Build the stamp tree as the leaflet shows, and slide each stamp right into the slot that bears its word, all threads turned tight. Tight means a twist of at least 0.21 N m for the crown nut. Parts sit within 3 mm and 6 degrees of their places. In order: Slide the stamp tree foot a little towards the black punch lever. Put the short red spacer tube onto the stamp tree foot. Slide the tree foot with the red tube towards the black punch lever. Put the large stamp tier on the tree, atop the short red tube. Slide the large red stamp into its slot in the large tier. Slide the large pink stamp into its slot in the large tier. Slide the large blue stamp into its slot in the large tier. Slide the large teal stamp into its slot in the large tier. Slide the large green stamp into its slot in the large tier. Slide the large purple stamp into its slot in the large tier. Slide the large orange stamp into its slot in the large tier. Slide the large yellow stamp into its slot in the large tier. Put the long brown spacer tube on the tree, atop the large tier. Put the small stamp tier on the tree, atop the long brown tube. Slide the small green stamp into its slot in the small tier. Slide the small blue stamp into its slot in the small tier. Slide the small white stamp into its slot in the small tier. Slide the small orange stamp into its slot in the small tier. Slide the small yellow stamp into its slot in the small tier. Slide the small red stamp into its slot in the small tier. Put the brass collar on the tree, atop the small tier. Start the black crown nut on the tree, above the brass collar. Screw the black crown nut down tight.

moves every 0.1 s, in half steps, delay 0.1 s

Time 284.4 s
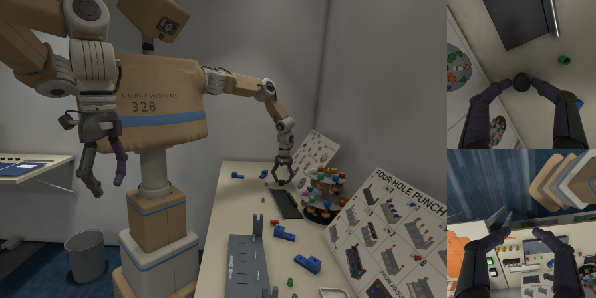C515 R442548361500600500523500597038t500473646i500527647e391461353 L578621546500600500405500532032t500524646i500476646e547503551

Lt500495500i500505500
Lt500498499i500504499
Lt500493497i500511496
Lt500488495i500518493
L497484500t500487495i500519493
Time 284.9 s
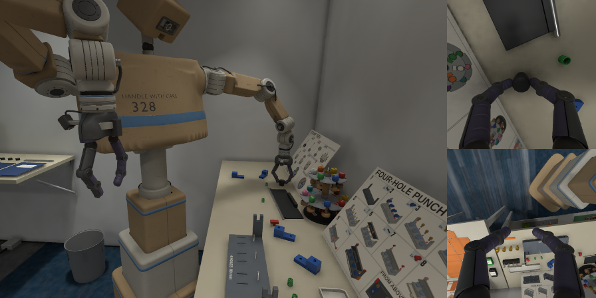C515 R442548361500600500523500597038t500473646i500527647e391461353 L578621546500600500405500532027t500522646i500478647e547503551

L497462500t500487496i500519493
L498432496
L500404492
Re504500501 L503388476500498500500e469476537
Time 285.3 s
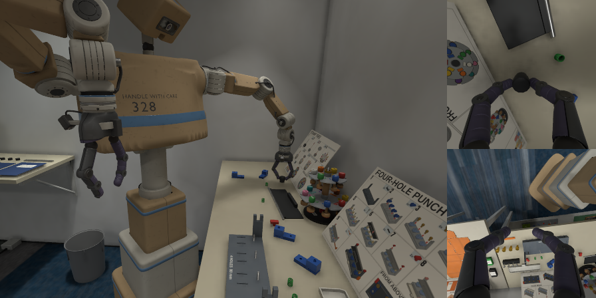C515 R442548361500600500523500597038t500473646i500527647e390461353 L579613546501600500405500531025t500521646i500479646e544500556

L511384456499496501500
L518398433500492503500
L527414411501490501500
L531428398501490501500
